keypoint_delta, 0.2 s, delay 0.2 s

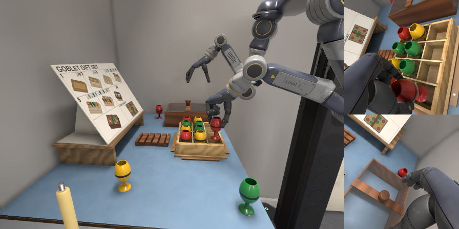R 149 111 986, 0 100 0, -100 0 9, 96, tips 15 -12 123, 21 106 124, 4 106 125, -13 107 122, -28 104 102. L 170 230 617, -11 99 -9, 64 0 -77, 26, tips 15 -18 124, 14 -73 125, 7 -45 63, -10 -42 56, -22 -42 51. Base. Camera 364, 0 30 95, 100 1 0

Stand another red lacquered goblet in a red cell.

R500500500t500500500 L498550502492500509511501486t500494499i501507499m500500502r500500500l501501500 B500500500
